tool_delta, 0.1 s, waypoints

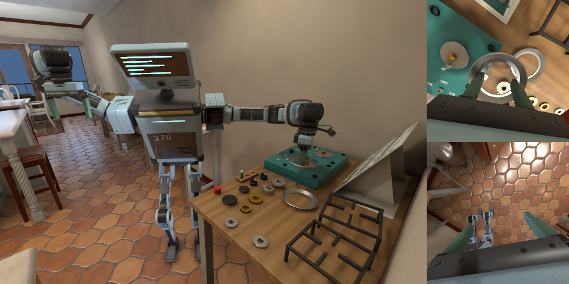R -548 147 724, 0 100 0, -100 0 -6, 110. L 368 365 722, 0 100 -1, -51 -1 -86, 57. Base. Camera 1343, -1 35 94, 100 2 0

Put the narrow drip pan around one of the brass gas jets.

R500500500 L508403503501499499503 B500500500
